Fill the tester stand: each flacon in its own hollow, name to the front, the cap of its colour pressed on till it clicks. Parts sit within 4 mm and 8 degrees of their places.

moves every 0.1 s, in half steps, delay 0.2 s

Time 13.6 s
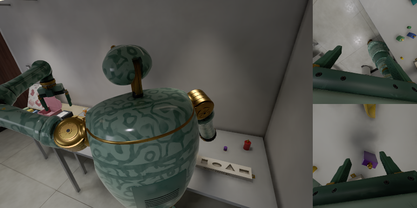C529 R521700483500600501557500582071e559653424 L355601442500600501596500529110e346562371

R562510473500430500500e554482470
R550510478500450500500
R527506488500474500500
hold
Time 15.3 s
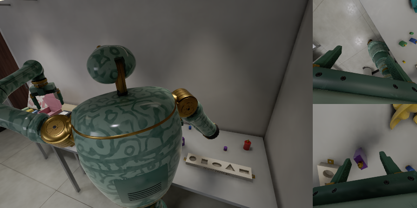C529 R520702483500600500496500600071e560647423 L339601449499600501596500529110e328562378

B530536501
B530535501
B529534501
B527532500
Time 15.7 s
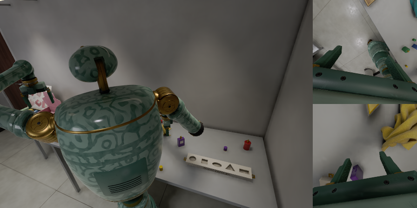C529 R501702491500600500496500600071e541647431 L320601456500600501596500529110e310562386

B525529500
B522526501
B519522501
B515518500
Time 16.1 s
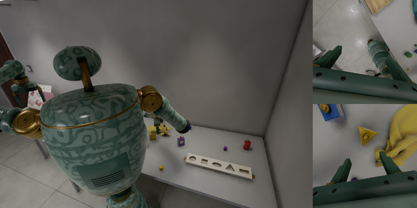C529 R484702499500600500496500600071e524647439 L302601464500600500596500529110e293562393

B510513500
B506507500
hold
hold
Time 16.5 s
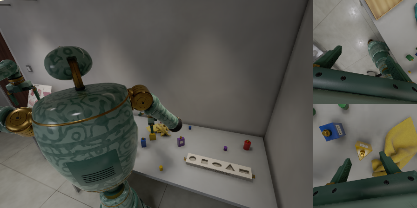C529 R474702503500600500496500600071e514647443 L292601468500600500596500529110e284562397

hold
hold
hold
hold
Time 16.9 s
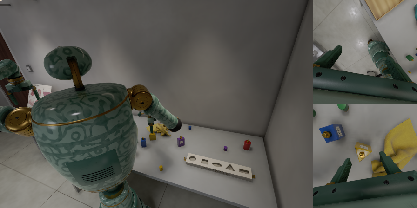C529 R474702503500600500496500600071e514647443 L292601468500600501596500529110e283562397

hold
R501526499
R501554499
R501564499
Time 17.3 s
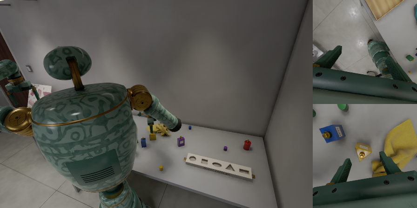C529 R474702503500600500496500600071e514647443 L292601468500600501596500529110e283562397

R501560499501502499500
R500546500
R500528500503500500460
R500512500501500501460
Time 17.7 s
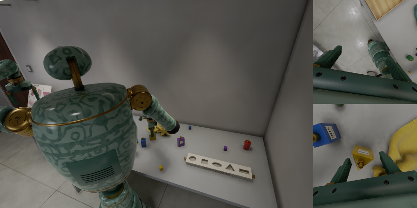C529 R474715503500600499496501600071e510650442 L292601468500600501596500529110e283562397

R500504500500500500460
R500500500500500500490
R501496499500502500490
R510478488500512500490
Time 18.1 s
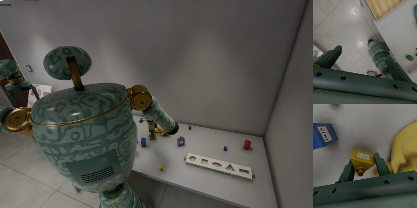C529 R474719503500600500496500600045e509651441 L292601468500600501596500529110e283562397

R525460474500528500500
R549460447500550500500e543486444
R570472425499570501500e550482419
R577484418499580501500e548478410
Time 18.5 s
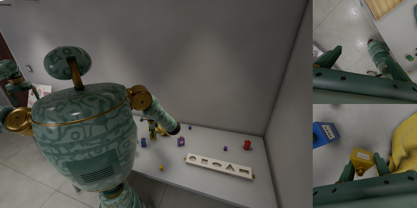C529 R477714500500600500507500600045e513650438 L292601468500600500596500529110e283562397

R575492423497584500500e535480411
R571496427497584500500e519482412
R567498431497584500500e508484414
R565498435497586500500e499486416
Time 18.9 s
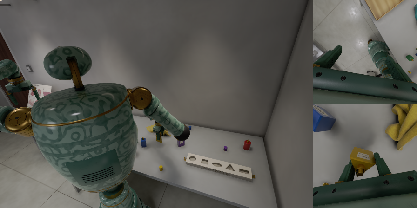C529 R492710484500600501560500580045e523645419 L292601468500600501596500529110e283562397

R564498436499586499500e489488420
R563498439499584499500e482490424
R562498443500584500500e477492434
R562500446499584501500e476494441
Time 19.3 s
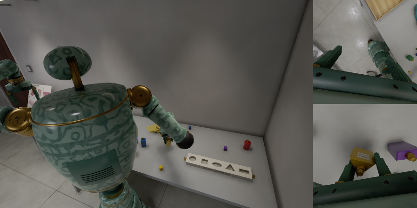C529 R509709468500600500598500519045e521642397 L292601468500600501596500529110e283562397

R563500447499584501500e474496451
R564498452499584499500e475498458
R563498453499584499500e476498465
R564498455499584501500e477498472
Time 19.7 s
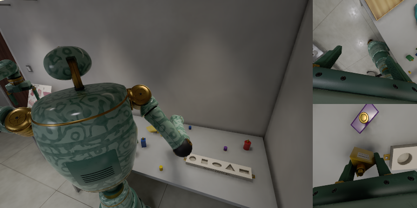C529 R521709458499600500593501464045e517641387 L292601468500600501596500529110e283562397

R567498455499584501500e480498478
R568498456500584500500e485500484
R570498458500584500500e491502490
R571496459499584501500e494502497
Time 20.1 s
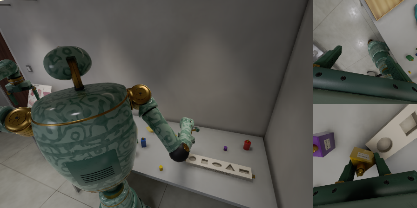C529 R535708447499600500552500415045e512640381 L292601468500600501596500529110e283562397

R574496462497582500500
R577498462499582499500
R579498462500584500500
R584496464500584500500
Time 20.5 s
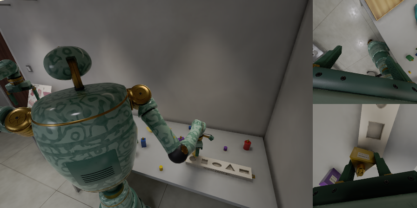C529 R551708438499600500491500400045e512640380 L292601468500600501596500529110e283562397

R588496463500584500500e523500525
R594496460500584500500
R598496459499582499500
R597498460499572499500
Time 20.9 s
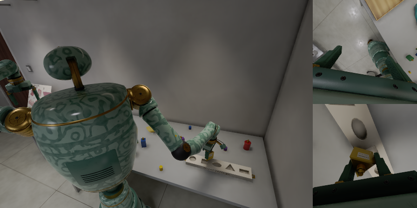C529 R569708430499600501432500426045e516640384 L292601468500600501596500529110e283562397

R588498463499562499500
R572500469499546499500
R553502478499530499500
R530502489499516499500
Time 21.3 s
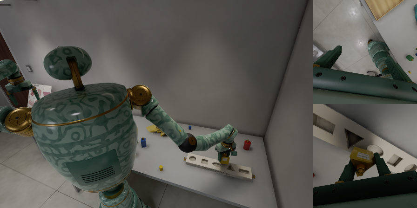C529 R589708421499600501403499474045e525636393 L292601468500600501596500529110e283562397

hold
hold
R500498500
R499498499
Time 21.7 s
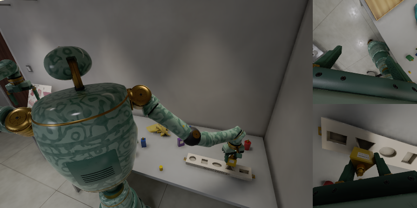C529 R597708418500600501401500489045e530633398 L292601468500600501596500529110e283562397

R494498484496498498500
R487502471493498498500
R490508477494498500500
R495516491
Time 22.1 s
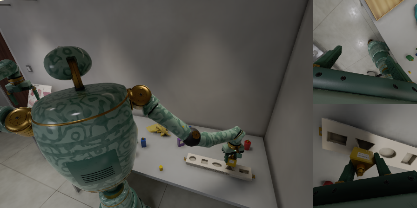C529 R596708416500600499401500488045e529634397 L292601468500600501596500529110e283562397

R500524500
R501530501
R500524500
R500516500
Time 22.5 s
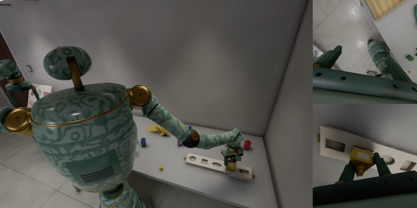C529 R595712413500600497401500487045e529635396 L292601468500600501596500529110e283562397

hold
R500502500
hold
hold
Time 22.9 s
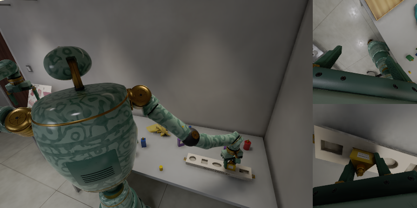C529 R595716414500600497401500487045e529635399 L292601468500600501596500529110e283562397

R500500500500500500515
hold
hold
hold
R500492500
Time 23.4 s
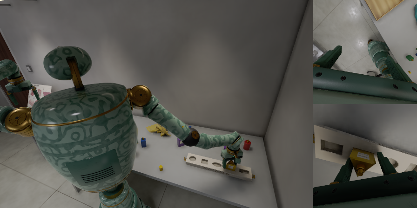C529 R595716414500600497401500487060e529635399 L292601468500600501596500529110e283562397

R500460500500496500500
R491430505500486500500
R460436534501460499497
R431458564501434499500
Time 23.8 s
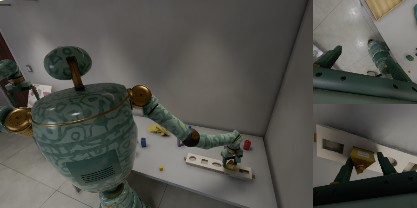C529 R595712414501600497401500486060e529635397 L292601468500600500596500529110e283562397

R417478576501420501500
R419488574503414503500
R425494572503412503500e483512494
R426496568501412501496e490510501
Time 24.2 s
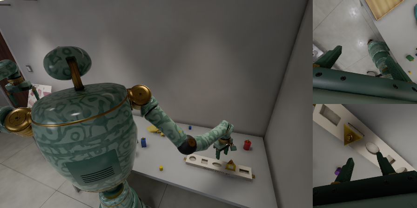C529 R583702425503600498416501446057e522636387 L292601468500600501596500529110e283562397

R425494569501412501500e496506504
R422494572500412503500e501504510
R417494579501414504500e508504517
R413494583501418504497e510506526
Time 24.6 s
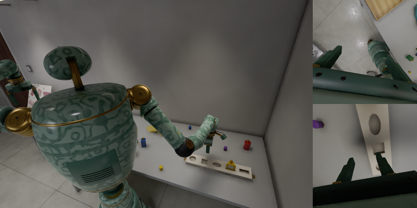C529 R566701440503600500467501406053e519638386 L292601468500600501596500529110e283562397

R407492585500440503500e511510536
R407492585500464500500e512514546
R413494580501482501500e509516551
R423496570500494503500e505516553
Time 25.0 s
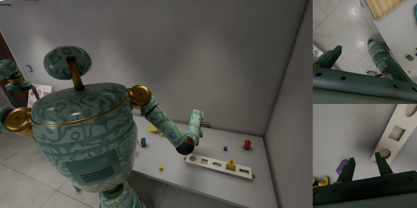C529 R548699458501600500523500403050e521640391 L292601468500600501596500529110e283562397

R441498557
R459502541
R476502522
hold
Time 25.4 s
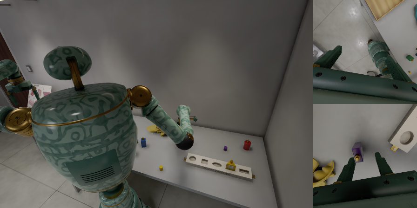C529 R531699473500600500530500405050e523643402 L292601468500600501596500529110e283562397

hold
hold
R503528503500502500500
R505556506
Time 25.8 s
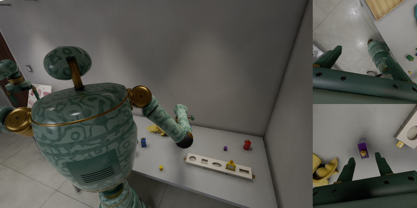C529 R528699476500600500530500405050e523643405 L292601468500600501596500529110e283562397

R505566506500502500500
R506562503
R503548500
R499530499501500499460
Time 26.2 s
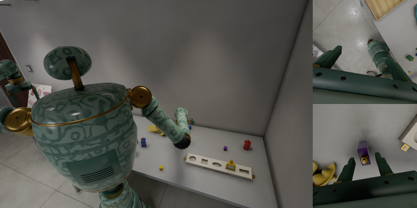C529 R529709477500600500529500404050e519647407 L292601468500600501596500529110e283562397

R499514499501500499460
R500502500500500500460
hold
R501496499501502501500
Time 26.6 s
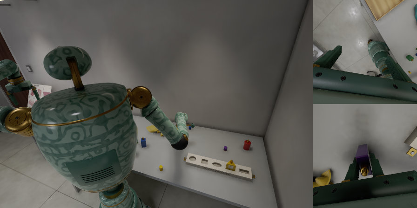C529 R529716477500600500529500404024e517649408 L292601468500600501596500529110e283562397

R505478493501506501500
R509456481500512500500
R522442456500522500500e508482455
R535436432500532500500e506476435
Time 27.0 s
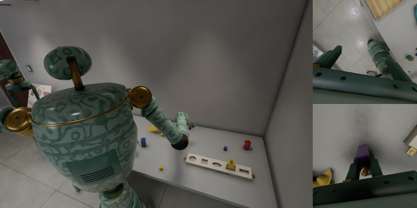C529 R530714476499600500527501404024e517648407 L292601468500600500596500529110e283562397

R542442415499542501500e502470425
R546448409499548501500e496468425
R548452407499548501500e492466426
R546454409499546501500e492464432
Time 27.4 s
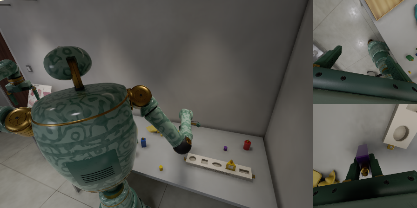C529 R536701463500600501504501400024e519643394 L292601468500600501596500529110e283562397

R540460417499538501500e490466442
R537468428497530500500
R529478443499522499500
R522486458500514500500
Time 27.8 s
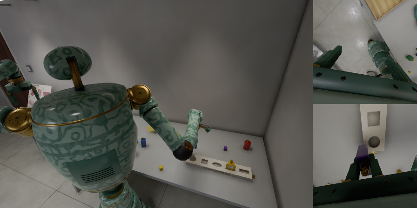C529 R546691444499600501471501404024e516636378 L292601468500600501596500529110e283562397

R512492478
R503498492
hold
hold
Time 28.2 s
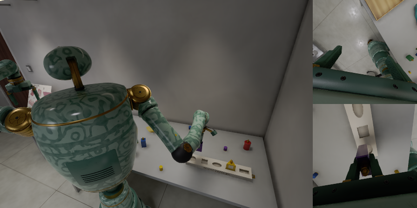C529 R551688435500600501460501408024e515632373 L292601468500600501596500529110e283562397

hold
B498498500
B494494500
B490489500
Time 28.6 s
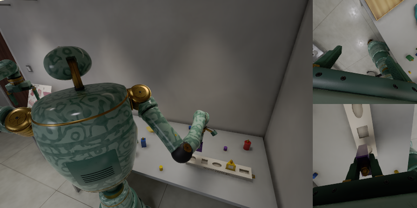C529 R551688434500600500460500408024e515632372 L292601468500600500596500529110e283562397

R504500499 B487485500
B483481500
B480477500
B477474500
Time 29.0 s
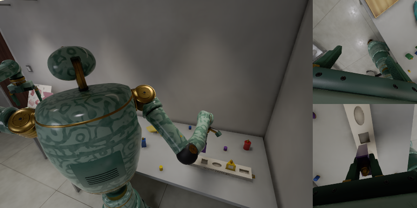C529 R558688432500600501460500408024e520632370 L299601465500600501596500529110e288562395

B474471500
B472469500
B471468500
B471467500
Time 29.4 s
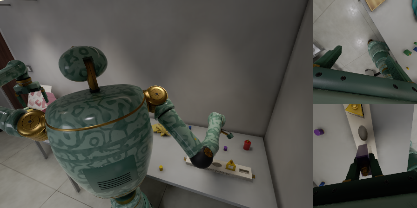C529 R572688425500600501460500408024e534632364 L313601458500600500596500529110e302562389

B470466500
B470467499
B471468499
B473470500
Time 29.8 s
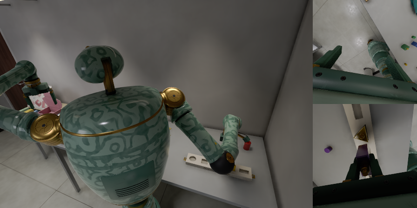C529 R590688417500600501460500408024e551632356 L331601450500600500596500529110e319562381

B475472500
B478475500
B480478500
B483481500
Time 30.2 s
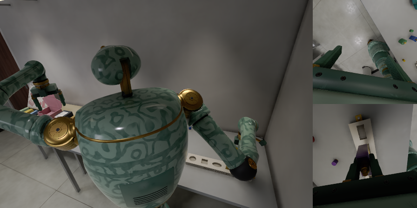C529 R606688409500600501460500408024e567632348 L347601443500600501596500529110e336562373

B488486500
B492491500
B495495500
hold
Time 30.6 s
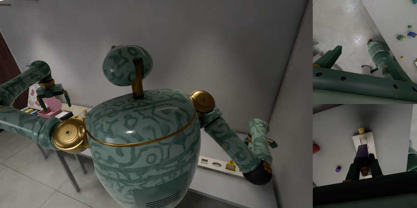C529 R615688405500600501460500408024e577632344 L356601439499600501596500529110e346562369

hold
hold
hold
hold
hold
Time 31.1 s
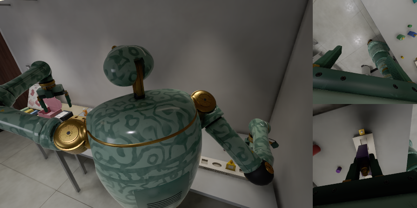C529 R615688405500600501460500408024e579632343 L357601438500600501596500529110e347562368

R499522501
R497546506497500500500
R498556507
R498554507497500500500
R497554503
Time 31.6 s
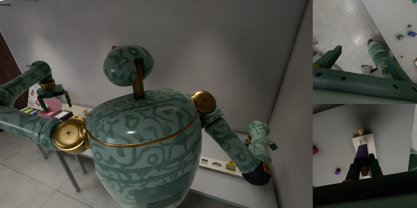C529 R615693405499600500460499408024e578634344 L357601438500600501596500529110e347562368

R500550500e478528517
R500538500e482524513
R500526500
R500524500
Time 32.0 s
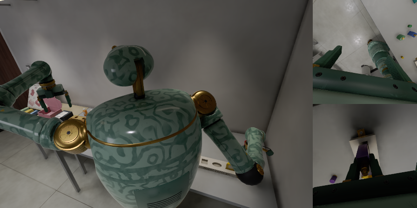C529 R615705406499600498460498408024e575640349 L357601438500600501596500529110e347562368

R500528500
R500524500
R500516500
R500508500
